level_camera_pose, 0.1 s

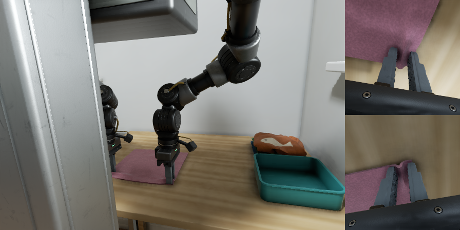R -25 372 611, 0 100 0, -28 0 -96, 17. L -252 372 677, 0 100 0, -29 0 -96, 18. Base. Camera 388, -1 24 97, 100 5 0
R494593403500600500472500404017 L437593419500600500471500404018 B500500500

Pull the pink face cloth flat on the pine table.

R494594403500600500472500404015 L437594419499600500471500404016
